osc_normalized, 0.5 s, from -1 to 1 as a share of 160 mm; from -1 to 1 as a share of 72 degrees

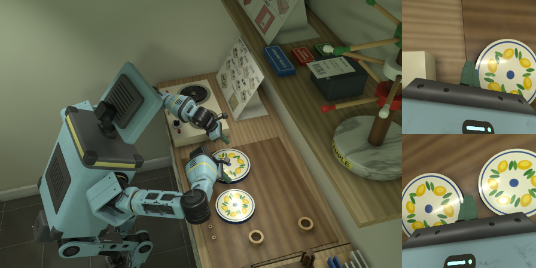R 559 -280 59, 50 -26 -83, -48 -88 -1, 0. L 675 -66 58, 49 -27 -83, -48 -88 1, 0. Base. Camera 26 -1209 1420, 29 65 -70, 89 -46 -6

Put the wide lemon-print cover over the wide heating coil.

[0.022, 0.011, -0.203, -0.002, -0.005, -0.005, 1.00, 0.007, -0.037, -0.186, 0.006, 0.004, 0.000, 0.99, 0.000, 0.000, 0.000]
